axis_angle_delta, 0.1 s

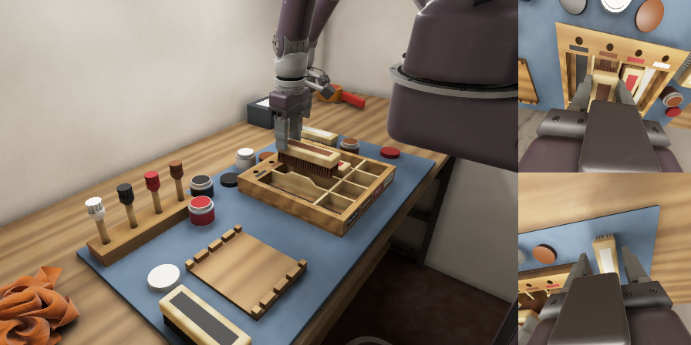R 544 -264 894, 1 0 -100, 0 -100 0, 62. L 421 -33 932, 0 0 -100, 1 -100 0, 45. Base. Camera -7 579 1276, 56 -66 -50, -77 -64 -2

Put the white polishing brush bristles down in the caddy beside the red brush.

right position: 0.0 0.1 -1.1
left position: 0.1 -0.1 -0.6; rotation: -0.10 0.99 -0.11 0.1; gripper: 3.6
base: 0.0 0.0 0.0
